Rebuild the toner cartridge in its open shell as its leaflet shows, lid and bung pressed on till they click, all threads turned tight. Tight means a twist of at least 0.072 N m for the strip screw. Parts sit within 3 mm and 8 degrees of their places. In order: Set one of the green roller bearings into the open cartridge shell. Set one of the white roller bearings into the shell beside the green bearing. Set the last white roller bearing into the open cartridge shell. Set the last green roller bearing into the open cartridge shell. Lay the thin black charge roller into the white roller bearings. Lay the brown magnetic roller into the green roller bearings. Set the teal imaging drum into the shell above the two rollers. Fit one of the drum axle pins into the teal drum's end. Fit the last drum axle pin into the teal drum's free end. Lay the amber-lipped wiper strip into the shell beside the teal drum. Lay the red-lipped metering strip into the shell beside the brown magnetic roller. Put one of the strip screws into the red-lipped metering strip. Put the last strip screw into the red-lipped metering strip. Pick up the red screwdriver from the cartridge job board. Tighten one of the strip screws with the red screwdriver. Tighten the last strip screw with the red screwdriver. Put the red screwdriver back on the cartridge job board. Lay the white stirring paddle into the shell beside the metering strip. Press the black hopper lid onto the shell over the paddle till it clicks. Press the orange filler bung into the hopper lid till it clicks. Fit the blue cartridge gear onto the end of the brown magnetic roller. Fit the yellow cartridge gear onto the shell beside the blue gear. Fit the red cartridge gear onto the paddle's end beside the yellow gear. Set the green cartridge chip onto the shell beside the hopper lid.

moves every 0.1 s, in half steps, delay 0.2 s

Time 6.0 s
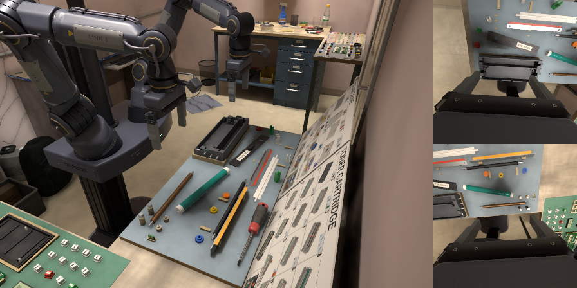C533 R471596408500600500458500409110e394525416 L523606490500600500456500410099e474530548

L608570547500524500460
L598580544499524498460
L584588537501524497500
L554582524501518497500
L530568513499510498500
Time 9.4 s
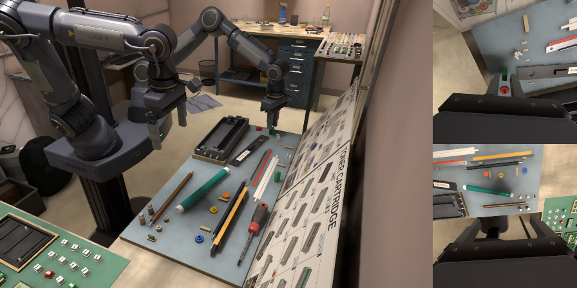C533 R472596408500600500458500409110e394525416 L555646503500600500428500431023e498553544

L498498501500500500496
hold
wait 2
L498498501499500498496
hold
L499498503500500500496
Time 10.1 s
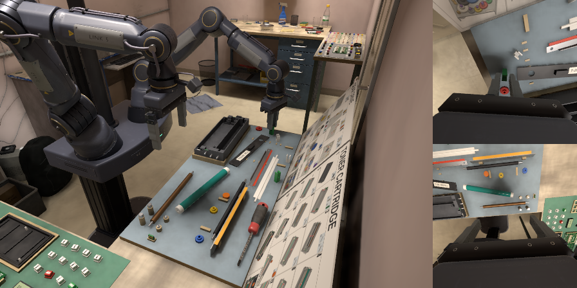C533 R472596408500600500458500409110e394525416 L555646503500600500428500431015e498552544

hold
L498498501500500500497
hold
hold
hold
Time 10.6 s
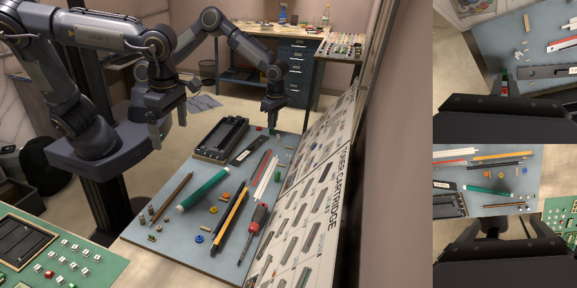C533 R472596408500600500458500409110e394525416 L555646503500600500428500431011e498552544

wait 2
L498494501
L498486501
L491472504500498500500e492490512
L477456508500494500500
L452442519500488500500
L426430526500480500500
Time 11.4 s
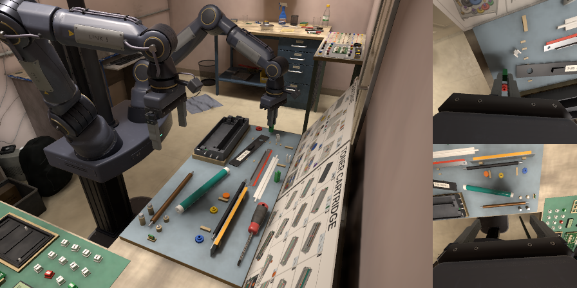C533 R472596408500600500458500409110e394525416 L553641504500600500429500429011e495549546

L404434536500476500500
L391446541500472500500
L390464542499470503500
L402482536499474503500
L423500529501478502500
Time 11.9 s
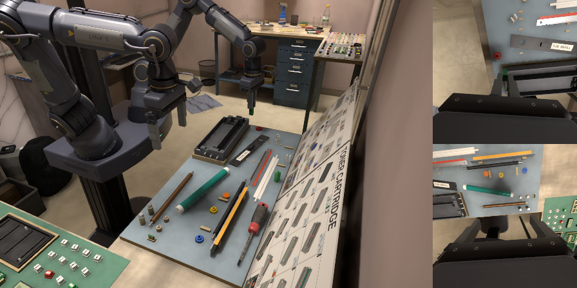C533 R471596408500600500458500409110e394525416 L527626514500600499449500414011e474531557

L445514520501482502500
L470520511501490502500
L487518506
L496512502
L498508501
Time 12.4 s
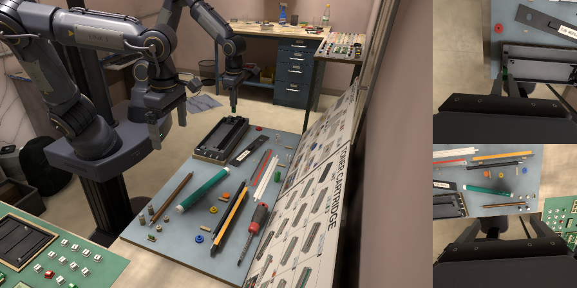C533 R472596408500600500458500409110e394525416 L517629518500600500458500409011e467527561

hold
hold
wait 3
L497504499499498498500
L497510497
L499512498499500498500
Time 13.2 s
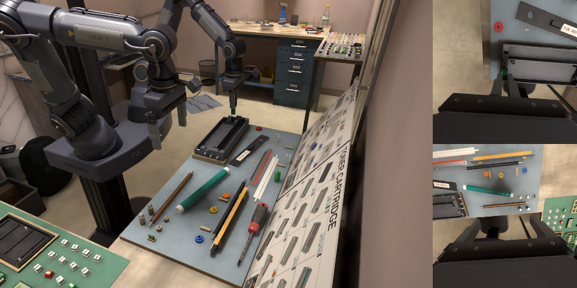C533 R472596408500600500458500409110e394525416 L517631518500600500459500409011e467528560

L500512500499500498500
L498512501
L498512501
L500510500
L499508503
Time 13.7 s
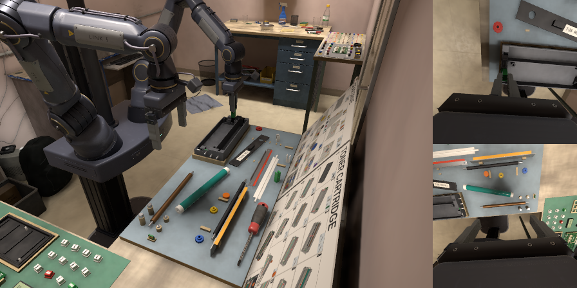C533 R472596408500600500458500409110e394525416 L517634518501600499459500409011e469528559

L499506503
hold
L498500501
hold
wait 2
L498504501
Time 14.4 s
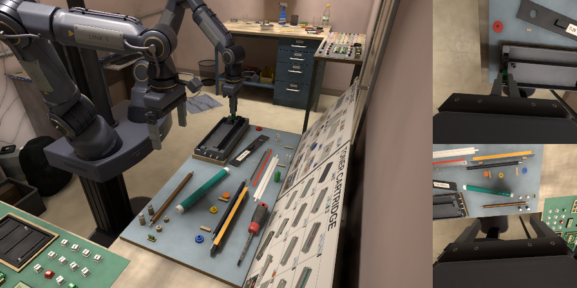C533 R472596408500600500458500409110e394525416 L517636518501600499459500409011e470529559

L498510501
L498516501
L498518501
L498516501
L498508501
L498502501
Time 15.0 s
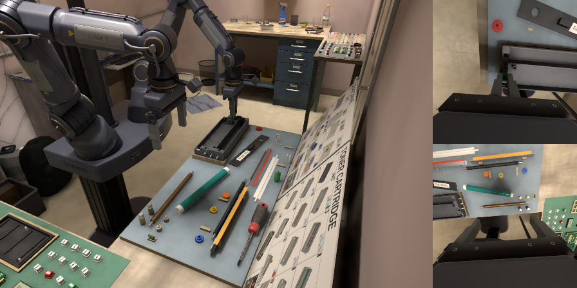C533 R472596408500600500458500409110e394525416 L517640518501600499459500409011e472530558

hold
hold
L498498501500500500507
hold
L499498498
hold
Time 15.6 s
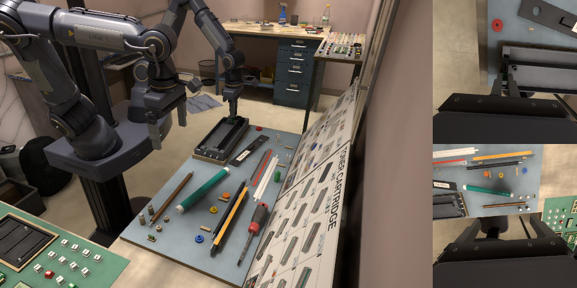C533 R472596408500600500458500409110e394525416 L517640518501600499459500409017e472530558

hold
hold
L498494501
L502486499500502500505
L516478491500512500500
L535472480500526500500
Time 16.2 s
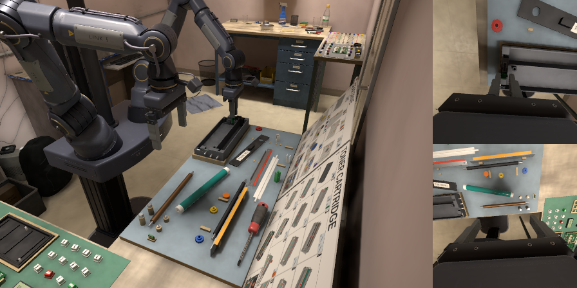C533 R472596408500600500458500409110e394525416 L517639518501600500459500409018e472530558

L560474463500544500500
L586478447500560500500
L603490437500570500500
L608500433502572499500
L606512434501572497500
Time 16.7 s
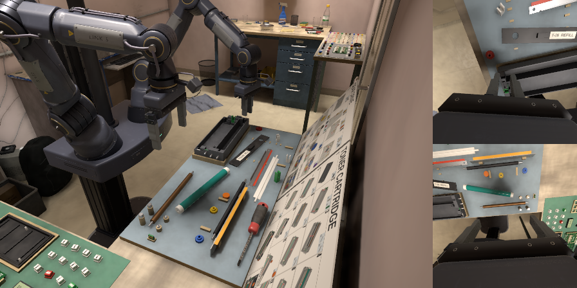C533 R472596408500600500458500409110e394525416 L536633506500600499423499436023e484538552

L596520440499570498500
L573526457499556498500
L548528470499542498500
L525526482499524498500
L508522494499510498500
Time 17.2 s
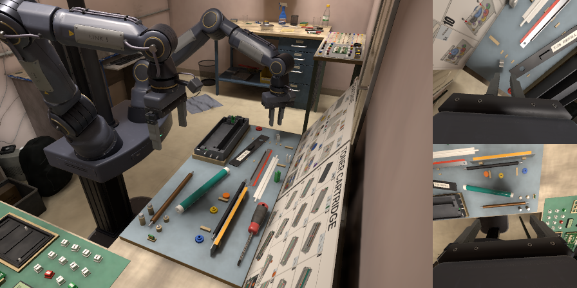C533 R472596408500600500458500409110e394525416 L558639492499600500401499487023e500557540

L503514501
L499508503
hold
hold
hold
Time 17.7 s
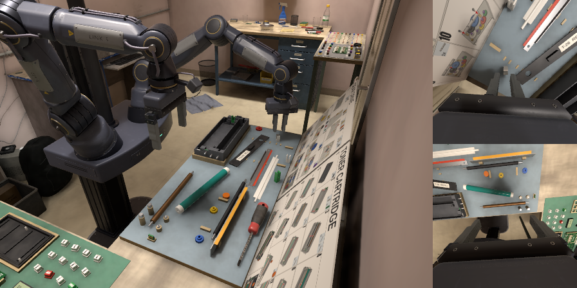C533 R472596408500600500458500409110e394525416 L560643491500600499400500491023e502560539

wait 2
L497504499500496500500
L496512500502492499500e504510500
L496518502502490499500
L496520502500490500500
L498518501
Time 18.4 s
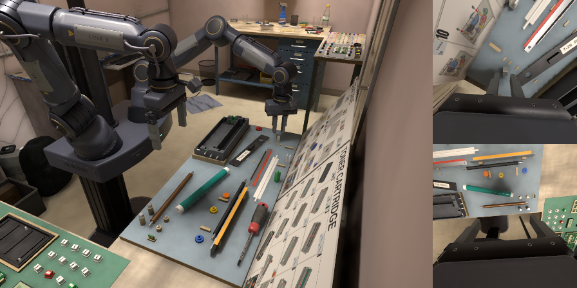C533 R472596408500600500458500409110e394525416 L559645491500600500401500486023e502561539

L498512501500498500500
hold
hold
L498498501500500500496
hold
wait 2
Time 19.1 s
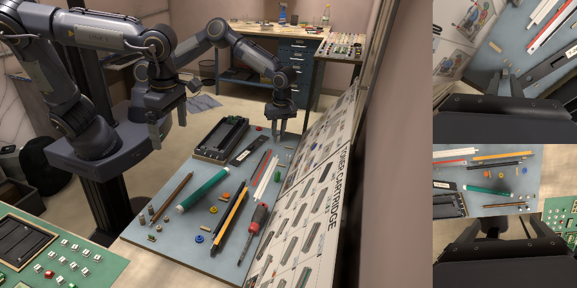C533 R472596408500600500458500409110e394525416 L559648491500600500401500483023e503562538

L498498501500500500496
hold
L498498501500500500496
hold
L498500501499500498497
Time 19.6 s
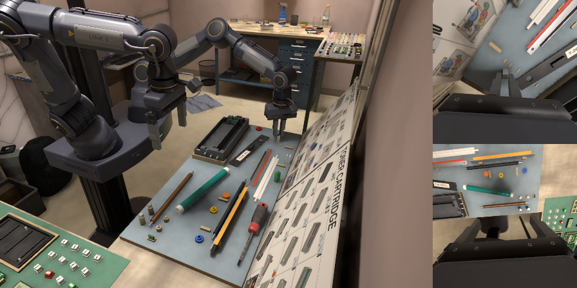C533 R472596408500600500458500409110e394525416 L559648491500600500401500483011e503562538

hold
L498498501500500500500
hold
hold
hold
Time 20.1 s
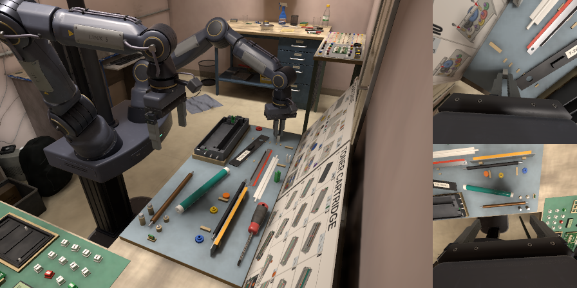C533 R472596408500600500458500409110e394525416 L559648491500600500401500483011e503562538

L498494501
L496486502
L486472508500494500500
L472458517500486500500
L448446531500472500500
L423440545500458500500
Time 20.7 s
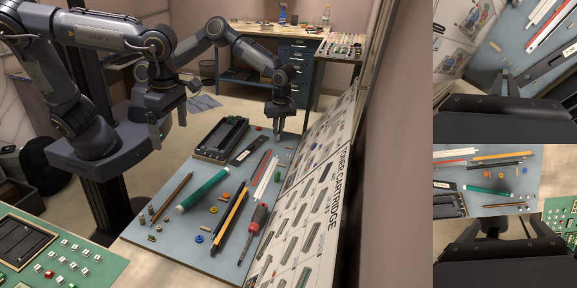C533 R472596408500600500458500409110e394525416 L558644492500600500402500480011e501557541

L404446555500450500500
L393454560498446501500
L385462566501444502500
L389472566501444502500
L394484562501444502500
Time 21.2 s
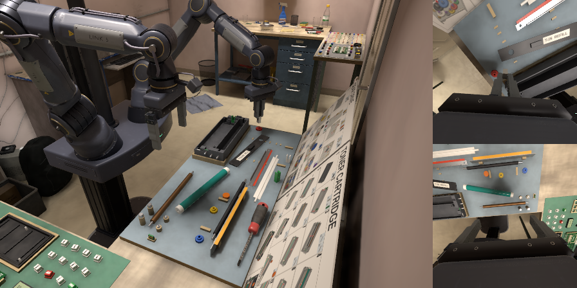C533 R471596408500600500458500409110e394525416 L532630508501600500422501438011e480535555

L400494557501446502500
L425506542499456503500
L446516532498466501500
L472520517500480500500
L488518507
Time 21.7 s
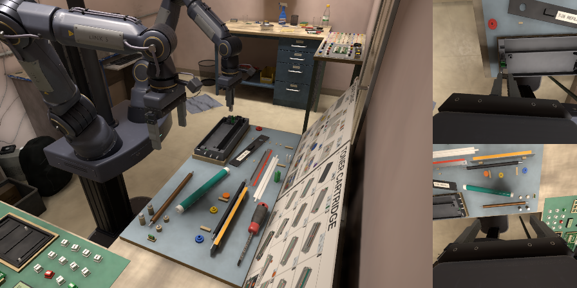C533 R471596408500600500458500409110e394526416 L511629520500600500453500412011e462526563

L496512502
L498506501501500502500
L498502501
hold
hold
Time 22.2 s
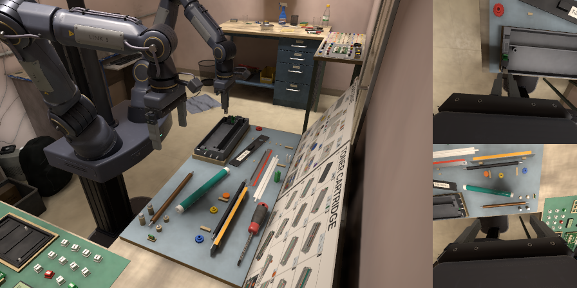C533 R472596408500600500458500409110e394526416 L508633522500600500459500409011e463526563

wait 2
L499506503499500498500
L499514503
L499516503499500498500
L498516501
L498514501
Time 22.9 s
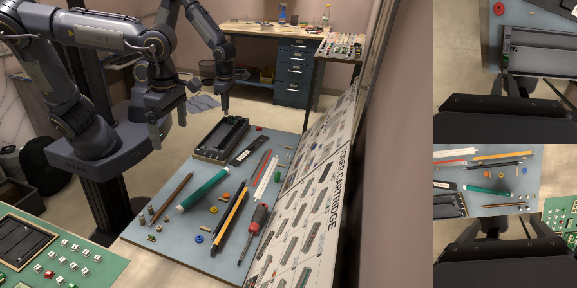C533 R472596408500600500458500409110e394526416 L509636522501600500459500409011e464526562

L500512500
L500512500
L500510500
L498506501
hold
